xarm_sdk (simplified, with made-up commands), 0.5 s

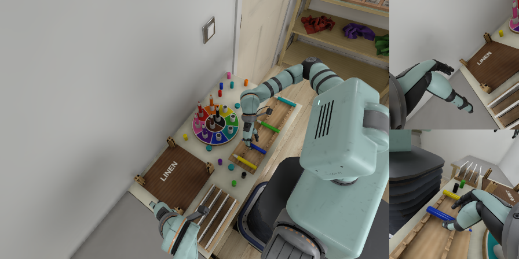R 324 -115 794, -48 0 -87, 0 100 0, 22, tips 13 15 105, 13 63 106, 5 36 62. L 397 329 1006, 0 0 -100, -100 0 0, 81, tips 13 10 103, 18 -89 104, 3 -90 105. Base. Camera 223 294 1684, 37 -32 -87, -80 -59 -12
right.set_servo_cartesian([324.2, -115.2, 793.9, -180.0, -29.0, -179.9])
right.set_gripper_position(231)
right.move_thumb(12.5, 15.3, 104.6)
right.move_index(12.9, 63.1, 105.6)
right.move_middle(5.0, 36.5, 62.0)
left.set_servo_cartesian([396.5, 328.7, 1005.6, 179.8, 0.2, -90.0])
left.set_gripper_position(850)
left.move_thumb(12.8, 10.4, 103.3)
left.move_index(17.8, -89.1, 104.2)
left.move_middle(3.4, -89.5, 105.2)
base.move(0.0, 0.0, 0.0)

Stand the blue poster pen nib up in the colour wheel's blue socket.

right.set_servo_cartesian([326.0, -116.3, 773.9, -180.0, -28.8, -179.9])
right.set_gripper_position(138)
right.move_thumb(12.5, 21.3, 104.6)
right.move_index(13.0, 56.0, 105.6)
right.move_middle(5.0, 36.7, 62.0)
left.set_servo_cartesian([396.6, 328.8, 1005.6, 179.8, 0.2, -90.0])
base.move(-0.1, 0.0, 0.0)
